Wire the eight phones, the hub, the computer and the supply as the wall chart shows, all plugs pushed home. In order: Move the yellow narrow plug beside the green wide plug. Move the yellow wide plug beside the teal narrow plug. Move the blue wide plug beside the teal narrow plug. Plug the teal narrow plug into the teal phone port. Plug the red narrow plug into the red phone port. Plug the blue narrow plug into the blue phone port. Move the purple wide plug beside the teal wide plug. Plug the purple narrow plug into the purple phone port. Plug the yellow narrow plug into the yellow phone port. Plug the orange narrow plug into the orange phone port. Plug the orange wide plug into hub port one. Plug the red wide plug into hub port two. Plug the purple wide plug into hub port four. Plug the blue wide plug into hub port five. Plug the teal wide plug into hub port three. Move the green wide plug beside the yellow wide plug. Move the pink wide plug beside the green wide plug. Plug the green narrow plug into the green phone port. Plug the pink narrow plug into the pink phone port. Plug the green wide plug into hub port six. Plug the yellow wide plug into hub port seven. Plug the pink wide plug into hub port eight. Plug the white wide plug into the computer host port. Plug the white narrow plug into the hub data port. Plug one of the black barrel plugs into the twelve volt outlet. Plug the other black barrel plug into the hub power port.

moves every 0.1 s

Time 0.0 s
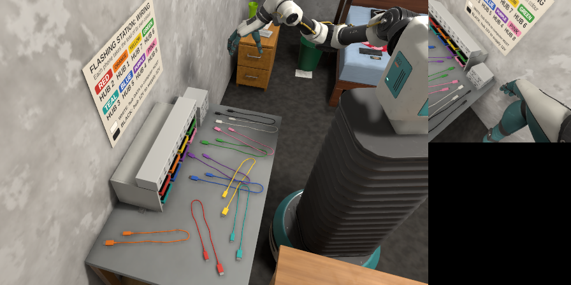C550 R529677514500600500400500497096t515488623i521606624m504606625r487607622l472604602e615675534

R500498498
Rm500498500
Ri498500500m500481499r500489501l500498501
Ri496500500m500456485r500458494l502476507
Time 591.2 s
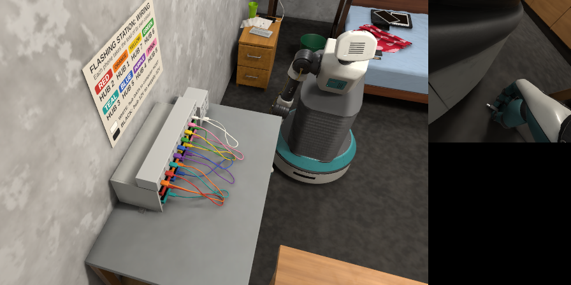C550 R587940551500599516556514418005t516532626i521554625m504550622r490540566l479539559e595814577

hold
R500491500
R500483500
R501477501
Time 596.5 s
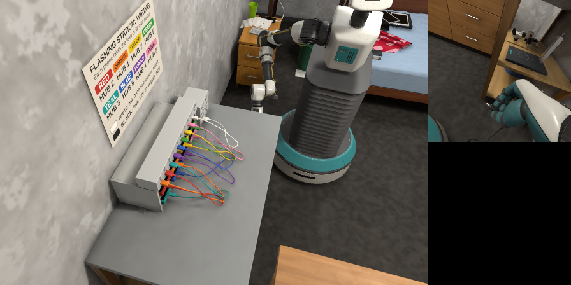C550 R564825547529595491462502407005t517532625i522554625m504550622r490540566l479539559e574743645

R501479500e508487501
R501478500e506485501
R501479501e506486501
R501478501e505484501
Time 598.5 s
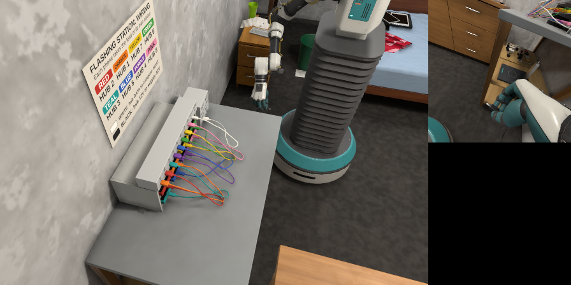C550 R564783548529595491462503407005t517532625i522554625m504550622r490540566l479539559e585712646

R501480500e502482500
R501479500e501481500
R501479500e501481500
R501479500e501481500
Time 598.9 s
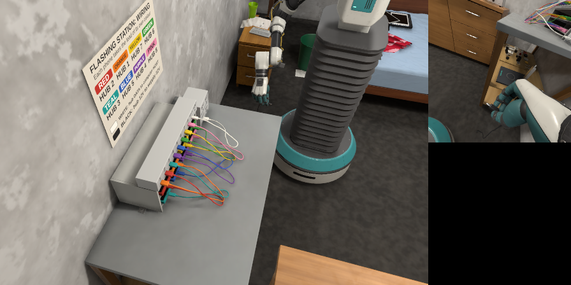C550 R565775548529595491463503407005t517532625i522554625m504550622r490540566l479539559e586704646

R501480500e501481499
R501479500e500480499
R501478499e500480499
R501479500e500480499
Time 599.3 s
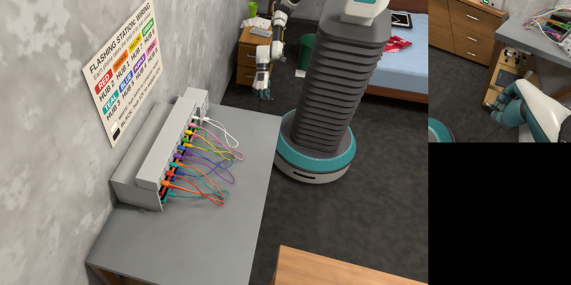C550 R565766548529595491462503407005t517532625i522554625m504550622r490540566l479539559e587696646

R501479500e500480499
R501481500e501481499
R501483499e502482497
R501486499e502484496
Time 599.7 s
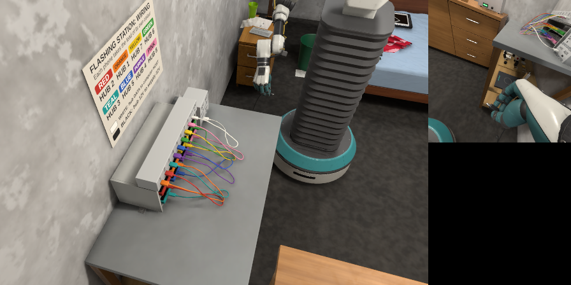C550 R565758548529595491462503407005t517532625i522554625m504550622r490540566l479539559e588689646

R500489499501500500500e501487497
R500493499e499492499
R501495499
R501498499500500500500
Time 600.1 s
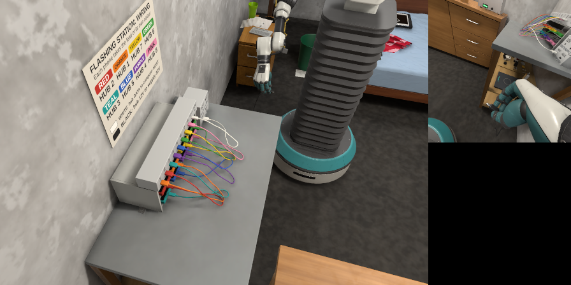C550 R565756548529595492463504407005t517532625i522554625m504550622r490540566l479539559e589685645

hold
hold
hold
hold
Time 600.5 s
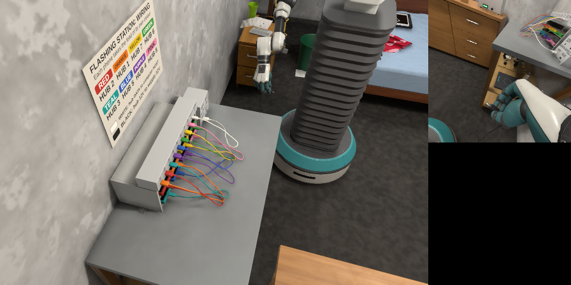C550 R565756548529595492463504407005t517532625i522554625m504550622r490540566l479539559e589686645

hold
R500496499
R500490499e498491501
R501483499e499484500
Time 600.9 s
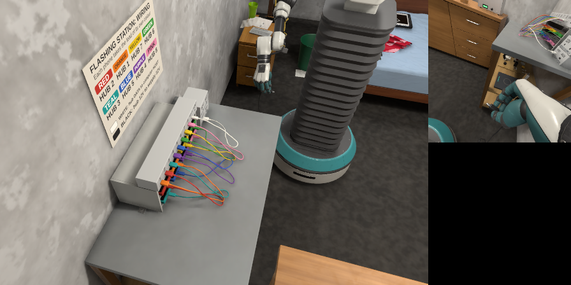C550 R565754548530595492462504407005t517532625i522554625m504550622r490540566l479539559e589685645

R501479499e500479499
R501484500e500482499
R501491500e499490499
hold
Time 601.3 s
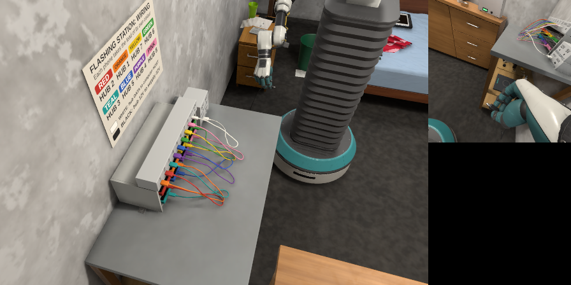C550 R565748548529595492463504407005t517532625i522554625m504550622r490540566l479539559e589678645

hold
hold
hold
hold
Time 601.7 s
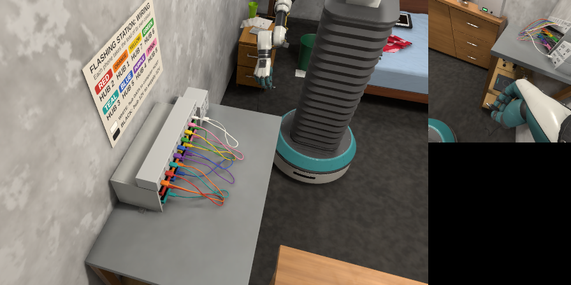C550 R565748548529595492463504407005t517532625i522554625m504550622r490540566l479539559e589678645

hold
hold
hold
hold
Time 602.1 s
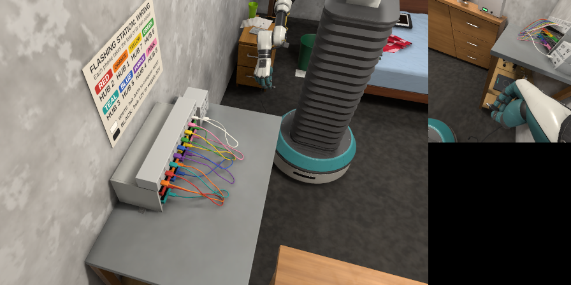C550 R565748548529595492463504407005t517532625i522554625m504550622r490540566l479539559e589678645

hold
hold
hold
hold
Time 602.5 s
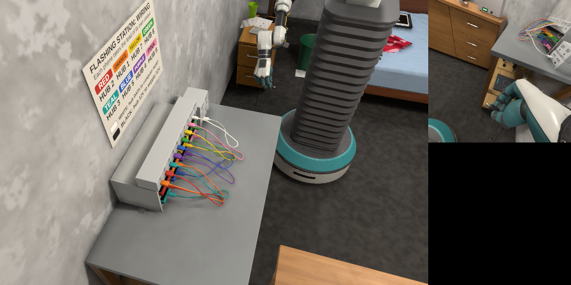C550 R565748548529595492463504407005t517532625i522554625m504550622r490540566l479539559e589678645

hold
hold
hold
hold
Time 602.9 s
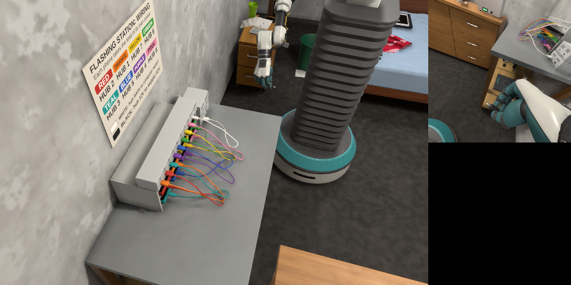C550 R565748548529595492463504407005t517532625i522554625m504550622r490540566l479539559e589678645

hold
hold
hold
hold
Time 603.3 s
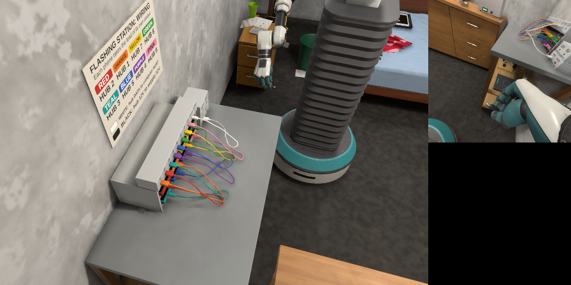C550 R565748548529595492463504407005t517532625i522554625m504550622r490540566l479539559e589678645

hold
hold
hold
hold
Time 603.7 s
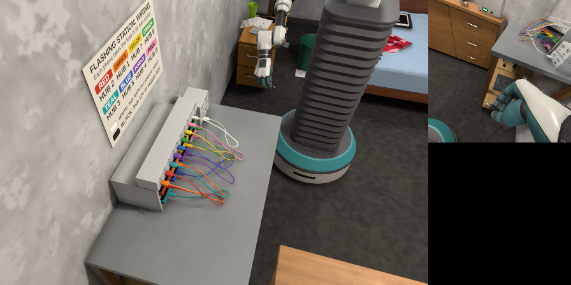C550 R565748548529595492463504407005t517532625i522554625m504550622r490540566l479539559e589678645

hold
hold
hold
hold
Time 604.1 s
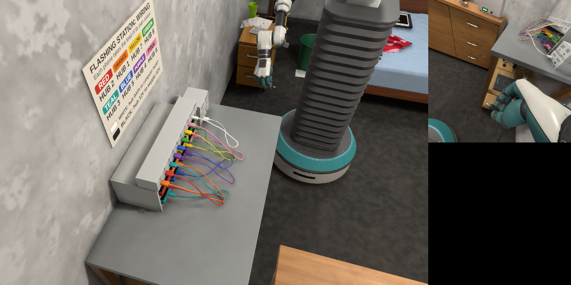C550 R565748548529595492463504407005t517532625i522554625m504550622r490540566l479539559e589678645

hold
hold
hold
hold
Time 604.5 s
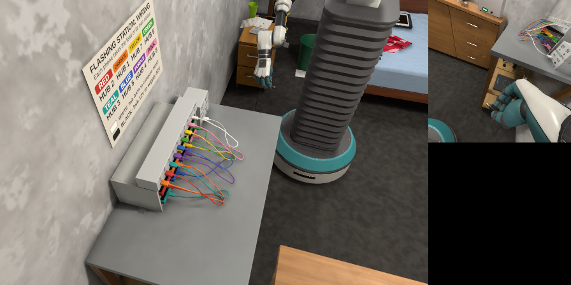C550 R565748548529595492463504407005t517532625i522554625m504550622r490540566l479539559e589678645

hold
hold
hold
hold
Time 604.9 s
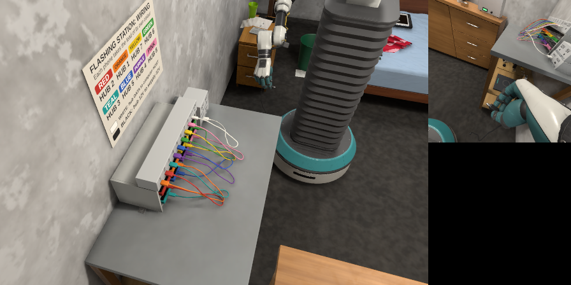C550 R565748548529595492463504407005t517532625i522554625m504550622r490540566l479539559e589678645

hold
hold
hold
hold
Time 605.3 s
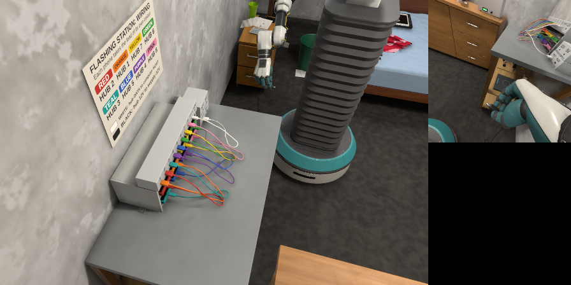C550 R565748548529595492463504407005t517532625i522554625m504550622r490540566l479539559e589678645

hold
hold
hold
hold
